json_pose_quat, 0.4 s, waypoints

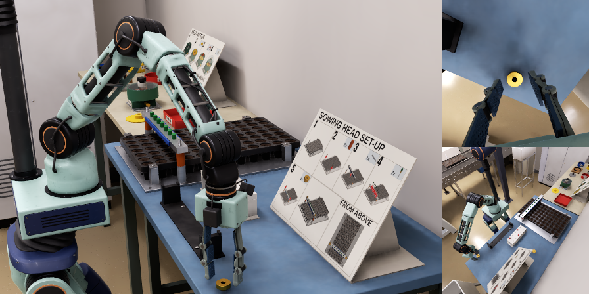R 270 -480 922, -1 0 -100, 67 -75 0, 54. Base. Camera -147 -1669 1656, 31 89 -34, 94 -35 -4
{"arm": {"position": [0.270, -0.480, 0.922], "rotation": [0.000, -0.934, -0.356, 0.004], "gripper": 0.054}, "base": [0.000, 0.000, 0.000]}

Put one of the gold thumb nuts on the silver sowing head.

{"arm": {"position": [0.270, -0.479, 0.907]}}
